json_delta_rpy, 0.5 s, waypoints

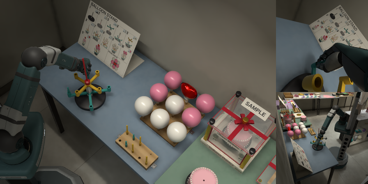R 295 568 100, 6 -1 -100, 32 95 1, 1, tips 15 38 124, 22 56 125, 4 52 126. Base. Camera 574 -633 1597, 1 58 -82, 100 -1 1

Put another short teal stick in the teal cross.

{"arm": {"position": {"x": -0.7, "y": -1.1, "z": 6.7}, "rotation": {"roll": -0.3, "pitch": 0.2, "yaw": 0.0}, "grip": 0.17, "thumb": {"thumb_x": -0.1, "thumb_y": -9.5, "thumb_z": 0.2}, "index": {"index_x": -0.1, "index_y": 9.1, "index_z": 0.0}, "middle": {"middle_x": -0.3, "middle_y": 11.1, "middle_z": -0.1}}}
